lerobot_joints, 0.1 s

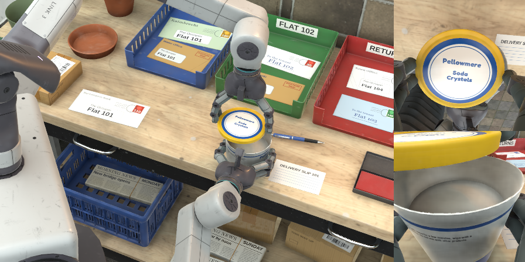R joints 35 6 -66 88 -15 -24 135, 591 215 936, 65 73 -21, 75 -66 0, 97, tips 0 -60 145, 12 54 146, -12 53 147. L joints -48 142 41 86 -59 70 -9, 577 238 1021, 0 0 -100, 76 -65 -1, 110, tips 0 65 146, 12 -61 146, -12 -62 146. Torso joints 265. Camera 73 -751 2084, 26 66 -71, 94 -35 1
{"right_j1.pos": 35.3, "right_j2.pos": 6.2, "right_j3.pos": -65.8, "right_j4.pos": 88.2, "right_j5.pos": -14.6, "right_j6.pos": -23.6, "right_j7.pos": 134.6, "right_grip.pos": 77, "right_thumb_x.pos": 0.0, "right_thumb_y.pos": -60.2, "right_thumb_z.pos": 145.4, "right_index_x.pos": 11.5, "right_index_y.pos": 54.1, "right_index_z.pos": 146.3, "right_middle_x.pos": -11.5, "right_middle_y.pos": 53.2, "right_middle_z.pos": 146.6, "left_j1.pos": -48.5, "left_j2.pos": 142.3, "left_j3.pos": 41.2, "left_j4.pos": 86.3, "left_j5.pos": -59.3, "left_j6.pos": 69.8, "left_j7.pos": -9.3, "left_grip.pos": 87, "left_thumb_x.pos": 0.0, "left_thumb_y.pos": 65.3, "left_thumb_z.pos": 146.1, "left_index_x.pos": 11.5, "left_index_y.pos": -61.2, "left_index_z.pos": 146.5, "left_middle_x.pos": -11.5, "left_middle_y.pos": -62.0, "left_middle_z.pos": 146.5, "t1.pos": 265.2}

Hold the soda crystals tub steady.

{"right_j1.pos": 35.3, "right_j2.pos": 6.2, "right_j3.pos": -65.8, "right_j4.pos": 88.2, "right_j5.pos": -14.6, "right_j6.pos": -23.6, "right_j7.pos": 134.6, "right_grip.pos": 65, "right_thumb_x.pos": 0.0, "right_thumb_y.pos": -45.5, "right_thumb_z.pos": 146.8, "right_index_x.pos": 11.5, "right_index_y.pos": 40.9, "right_index_z.pos": 146.7, "right_middle_x.pos": -11.5, "right_middle_y.pos": 41.1, "right_middle_z.pos": 146.9, "left_j1.pos": -50.4, "left_j2.pos": 145.1, "left_j3.pos": 41.9, "left_j4.pos": 84.2, "left_j5.pos": -58.5, "left_j6.pos": 68.7, "left_j7.pos": -8.7, "left_grip.pos": 75, "left_thumb_x.pos": 0.0, "left_thumb_y.pos": 50.8, "left_thumb_z.pos": 148.2, "left_index_x.pos": 11.5, "left_index_y.pos": -50.2, "left_index_z.pos": 147.8, "left_middle_x.pos": -11.5, "left_middle_y.pos": -49.7, "left_middle_z.pos": 147.7, "t1.pos": 265.3}
